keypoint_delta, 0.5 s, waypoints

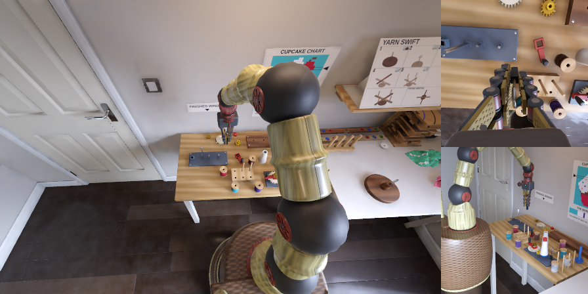R 35 744 569, 1 100 0, 99 -1 15, 11. Base. Camera 977, 0 82 57, 100 0 0

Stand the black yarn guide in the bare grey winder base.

R330518504507499504486500497 B500500500
